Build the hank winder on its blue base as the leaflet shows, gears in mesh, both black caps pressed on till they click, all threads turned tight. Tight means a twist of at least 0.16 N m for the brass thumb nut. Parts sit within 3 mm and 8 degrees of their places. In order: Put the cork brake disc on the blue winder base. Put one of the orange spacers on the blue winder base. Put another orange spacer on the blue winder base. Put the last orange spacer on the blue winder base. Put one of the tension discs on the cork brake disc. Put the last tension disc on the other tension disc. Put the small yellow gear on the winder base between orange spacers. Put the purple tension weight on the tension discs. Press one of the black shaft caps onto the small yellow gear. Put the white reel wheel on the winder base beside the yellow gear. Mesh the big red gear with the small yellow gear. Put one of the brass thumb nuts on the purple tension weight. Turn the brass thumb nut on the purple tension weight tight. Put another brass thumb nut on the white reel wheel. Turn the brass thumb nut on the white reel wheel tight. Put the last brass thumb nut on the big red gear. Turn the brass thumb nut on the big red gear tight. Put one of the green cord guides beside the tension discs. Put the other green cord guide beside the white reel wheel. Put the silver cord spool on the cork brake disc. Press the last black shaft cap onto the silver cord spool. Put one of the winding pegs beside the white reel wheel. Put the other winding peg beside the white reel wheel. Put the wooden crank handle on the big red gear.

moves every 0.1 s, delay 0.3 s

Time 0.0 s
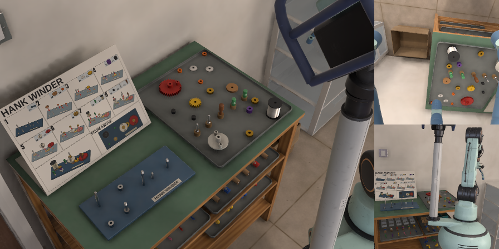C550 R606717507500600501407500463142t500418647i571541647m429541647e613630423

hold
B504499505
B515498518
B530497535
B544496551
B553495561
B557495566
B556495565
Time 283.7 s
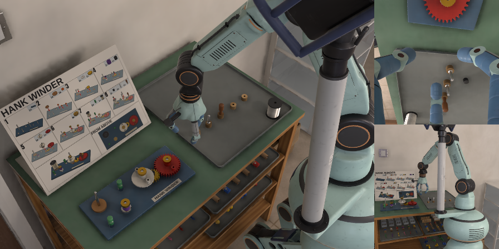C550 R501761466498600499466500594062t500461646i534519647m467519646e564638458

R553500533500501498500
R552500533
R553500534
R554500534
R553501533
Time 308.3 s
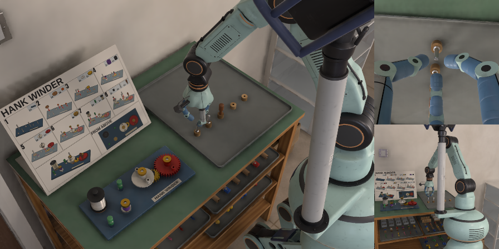C550 R505774487500600500470500595024t500480646i517510646m483510647e557644468

R500510500t500505498i494496497m507496497
R500505500t500498501i503502502m495503502
Rt500498501
hold
Ri502501501
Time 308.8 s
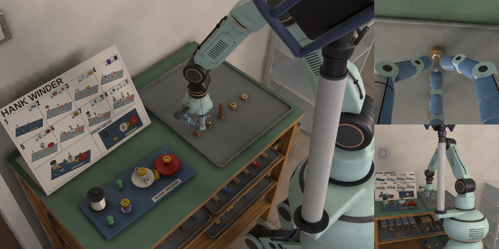C550 R505780487500600500469500595014t500484645i513507645m488507644e553648470

Rt500504501i497498501m503499501
Rm503498501
Rt500505500i496497500m504498500
Rt500506500i495497500m505497500
Rt500506500i495497500m505497500
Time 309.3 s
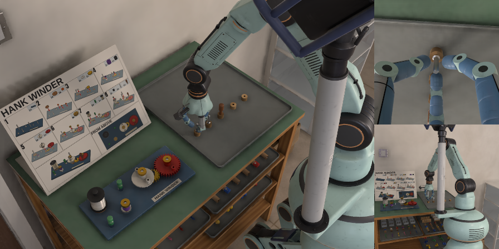C550 R505781487500600500469500595020t500482646i515509646m484509646e553648470

Rt500505500i495497500m504497500
Rt500502499i498499499m502499499
Rt500504497i494497496m506497496
Rt500508495i490494493m510495494
Rt500509495i488493492m512493493
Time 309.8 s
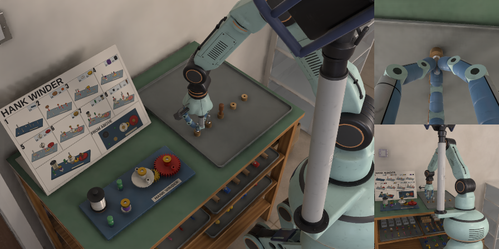C550 R505781487500600500470500595005t500490648i509505648m490506647e553648470

R500499500
R500491500i489494494
R499481499
R495468494500502500500
R489460488500504500500
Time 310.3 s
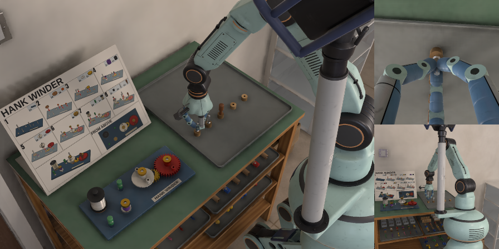C550 R505781487500600500470500595003t500491646i508504646m491505646e553648470

R477464477500508500500
R466475465500512500500
R459488458500515500500
R455496454500517500500
R454500453500517500500
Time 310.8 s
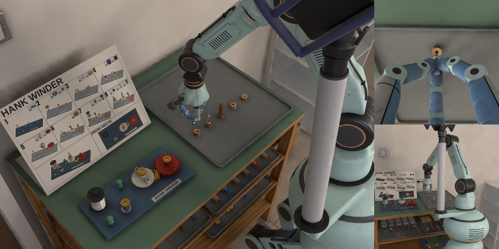C550 R500765482500600500476500597003t500491646i508504647m491505646e560642464

R455501454500517500500
R455501454499517501500
R456500455499516501500
R464500463500513501500
R473501472500510501500
